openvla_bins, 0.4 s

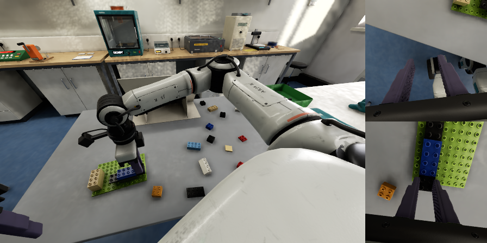R -164 168 456, 0 75 66, -30 -63 72, 25. L -330 238 241, 0 75 66, 78 -42 47, 45. Base. Head -39 41. Camera 490, 0 -75 -66

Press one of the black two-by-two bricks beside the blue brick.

128 128 128 128 128 128 103 128 128 128 128 128 128 89 128 128 128 128 128
